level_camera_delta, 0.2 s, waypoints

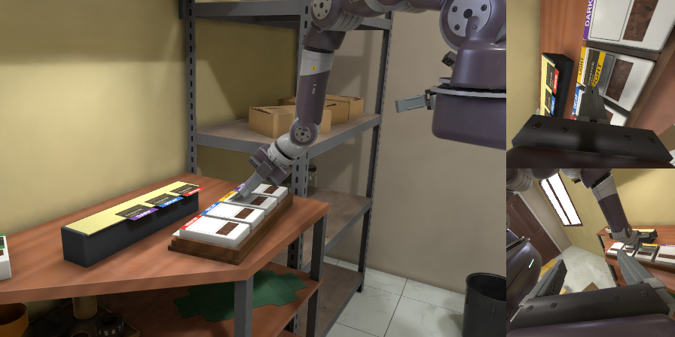R 369 111 947, -90 14 -42, -38 21 90, 94. L -8 350 1021, -59 76 25, 71 65 -27, 0. Camera 439, 1 28 96, 100 -3 0

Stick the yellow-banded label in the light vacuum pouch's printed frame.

R499500500 L502508498499501497501
